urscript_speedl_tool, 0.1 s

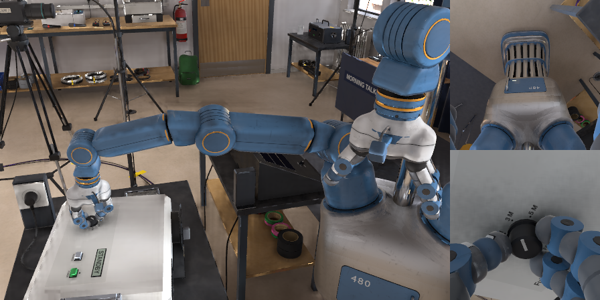R -354 645 874, -11 99 11, -86 -4 -52, 15, tips 0 -22 116, 16 17 118, -16 15 117. L 229 313 498, 0 100 0, -86 0 50, 115, tips 0 72 116, 15 -71 117, -15 -71 117. Camera 1658, 0 46 89, 100 0 0

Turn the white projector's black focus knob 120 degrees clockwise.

speedl(in_tool([0.000, 0.000, 0.000, 0.00, 0.00, 0.00]), a=5) # right
rq_move(216) # right
set_thumb([0.000, -0.080, 0.026]) # right
set_index([0.025, 0.080, 0.035]) # right
set_middle([-0.025, 0.053, 0.024]) # right
speedl(in_tool([0.000, 0.000, 0.000, 0.00, 0.00, 0.00]), a=5) # left
rq_move(0) # left
set_thumb([0.000, 0.000, 0.000]) # left
set_index([0.000, 0.000, 0.000]) # left
set_middle([0.000, 0.000, 0.000]) # left
